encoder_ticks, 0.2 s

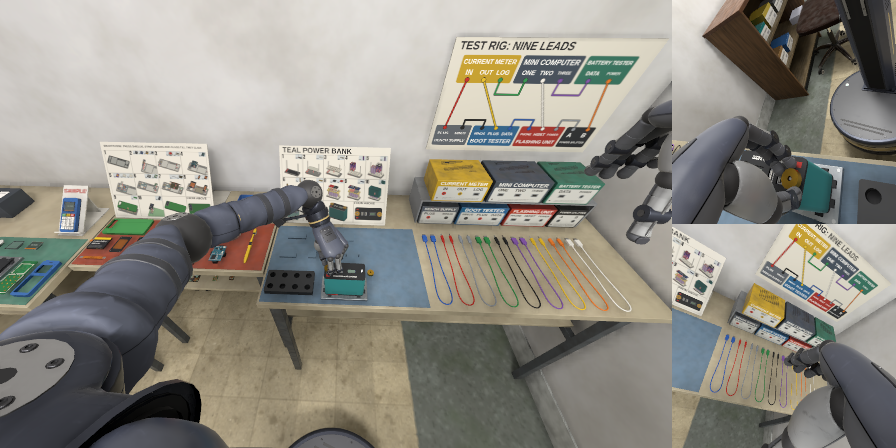R joints 113 53 -69 120 -93 102 -114, 444 -193 559, 0 0 -100, 100 0 0, 96, tips 15 -12 123, 21 106 124, 4 106 125, -13 107 122, -28 104 102. L joints 60 34 -73 62 105 -85 -103, 526 198 122, 0 0 -100, 56 83 0, 18, tips 15 -30 124, 24 -64 126, 7 -64 125, -10 -42 56, -22 -41 51. Torso joints 880. Base. Camera 126 27 741, 66 24 -71, 34 -94 0
3332,2648,1258,3419,993,3211,750,96,15,-12,123,21,106,124,4,106,125,-13,107,122,-28,104,102,2729,2437,1216,2756,3243,1084,874,18,15,-30,124,24,-64,126,7,-64,125,-10,-42,56,-22,-41,51,880,0,0,2048

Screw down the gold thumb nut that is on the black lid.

3333,2649,1259,3417,994,3212,748,96,15,-12,123,21,106,124,4,106,125,-13,107,122,-28,104,102,2685,2529,1237,2892,3238,1266,1133,23,15,-28,124,23,-66,125,7,-66,125,-10,-41,56,-21,-42,52,879,0,0,2048
